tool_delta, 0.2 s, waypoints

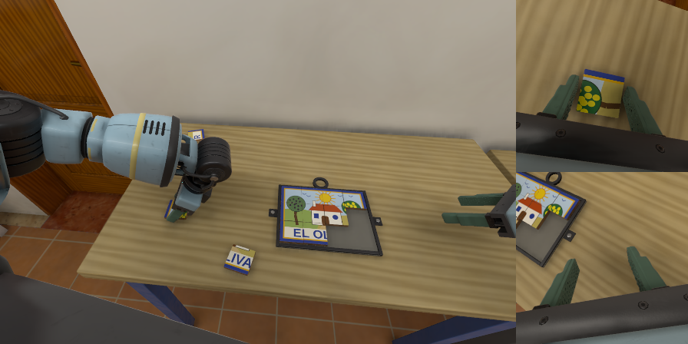R 421 413 280, -39 76 52, 81 1 59, 64. L -209 498 346, -58 82 3, 4 -1 100, 59. Base. Head 14 47. Camera 520, 0 73 68, 100 0 0

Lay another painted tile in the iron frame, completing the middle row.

R500500500 L500500500500500500489
